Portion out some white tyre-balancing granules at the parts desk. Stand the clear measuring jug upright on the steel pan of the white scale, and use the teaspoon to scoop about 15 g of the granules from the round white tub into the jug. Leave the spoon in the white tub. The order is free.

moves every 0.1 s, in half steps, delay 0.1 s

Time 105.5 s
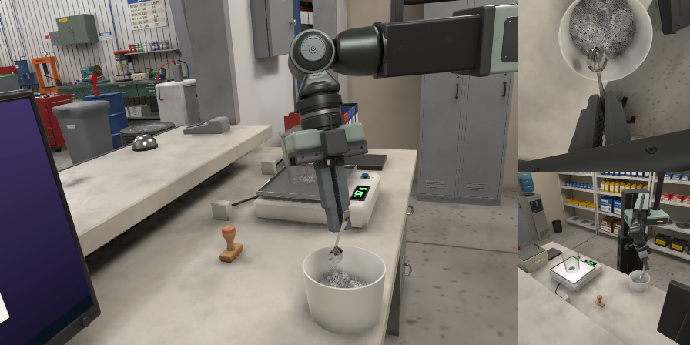C518 R524572384507594467598500521007e544509405

R500556500e501546498
R500556500e501546498
R500556500e501546498
R502552501e500546500
R502544501e498546506
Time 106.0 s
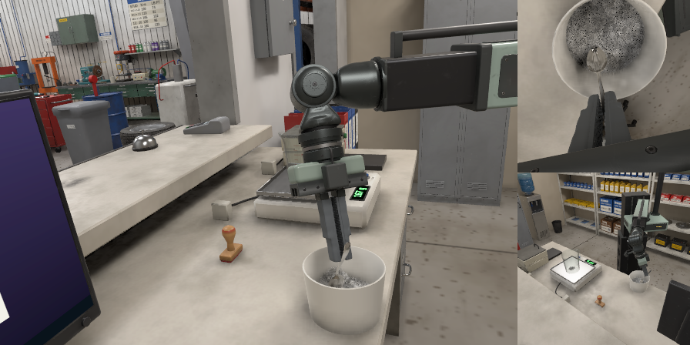C518 R524584384507594467598500521007e544519405

R500532500e498534506
R500516500e498516501
R500502500
hold
hold
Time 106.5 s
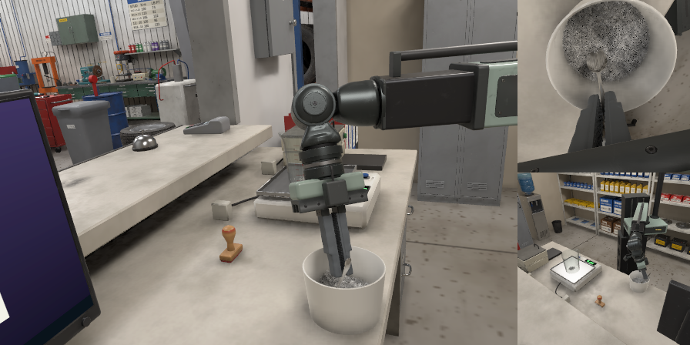C518 R524589384508594466598500521007e544527406

hold
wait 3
R499502504503512505500
R498504508505524512500
R499504510508530517500
R501504513512530518500
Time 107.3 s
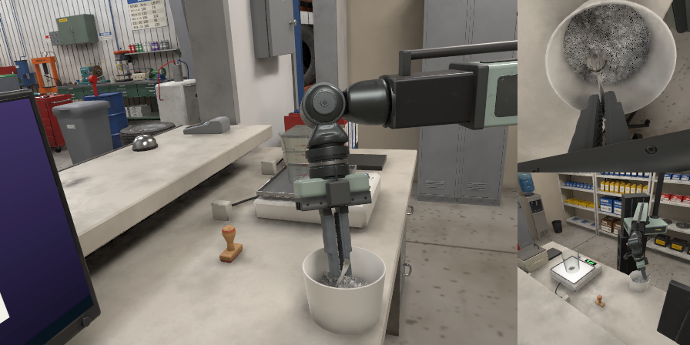C518 R524590386497595468600506507007e551526406

R506508516518526518500
R509510519522518517500
R512510518529504508500
R511510513533492501500
R508510509531482492500
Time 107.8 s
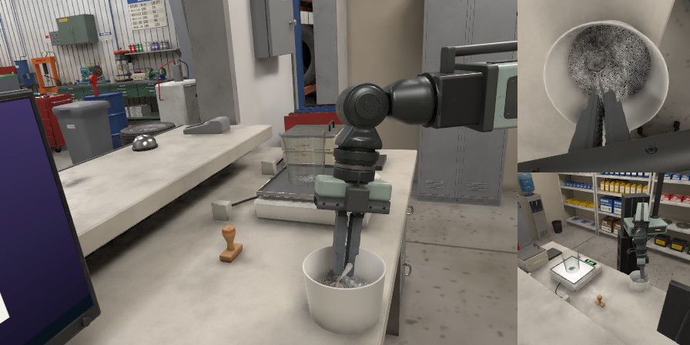C518 R526592389484598487599516498007e561526400

R505508504529478485500
R502504501530476482500
R503498497536478483500
R505486491546486492500
R507468483557496504500
